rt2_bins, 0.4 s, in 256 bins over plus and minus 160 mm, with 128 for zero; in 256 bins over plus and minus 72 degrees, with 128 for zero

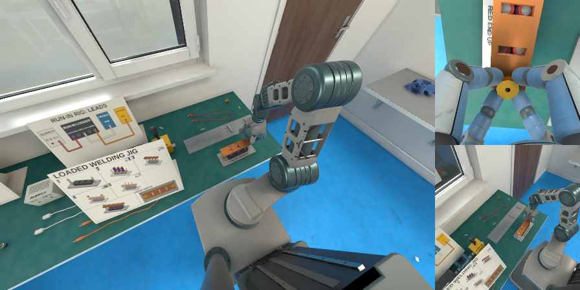R 365 -224 98, 0 0 -100, 82 -57 0, 22, tips 0 -21 156, 21 0 156, 0 21 157, -20 0 156. Base. Head -23 57. Camera 4 135 767, 50 -21 -84, -39 -92 0

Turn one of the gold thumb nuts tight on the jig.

0 128 128 128 128 128 37 243 128 128 128 128 128 128 128 128 128 128 128 128 128 128 128 128 128
